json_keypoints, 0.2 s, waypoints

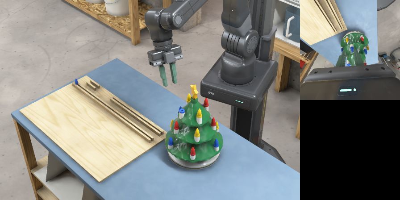R 513 -89 242, 21 28 -94, -80 59 0, 26. Base. Camera 1756 582 1298, -67 -41 -63, -49 87 -4
{"arm": {"points": [488.2, -122.2, 354.8, 531.7, -102.5, 242.4, 494.8, -75.3, 242.2]}, "base": [0.0, 0.0, 0.000]}

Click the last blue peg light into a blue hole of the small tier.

{"arm": {"points": [479.7, -224.0, 335.0, 520.0, -199.4, 222.3, 480.2, -176.6, 222.3]}, "base": [-0.4, 0.4, 0.000]}
